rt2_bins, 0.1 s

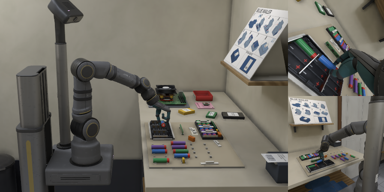R 421 128 57, -1 -10 -99, 100 -3 0, 6, tips 13 26 104, 14 51 105, 6 37 53. Base. Camera 264 -1561 668, 3 96 -27, 100 -3 1

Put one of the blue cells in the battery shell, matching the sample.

0 128 129 128 128 128 129 255 128 128 128 128 128 128 128 128 128 128 128 128
